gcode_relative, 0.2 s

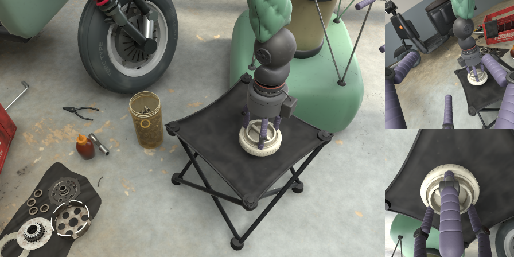R 511 -173 324, 5 5 -100, 46 -89 -2, 69. L 415 24 575, 59 -80 -7, -80 -60 3, 102. Camera 1007 -298 970, -61 -5 -79, -8 100 0

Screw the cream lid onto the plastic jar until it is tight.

T1 G91 G1 X-20.2 Y-34.9 Z12.9 A-0.2 B0.5 C-4.0 S55.1
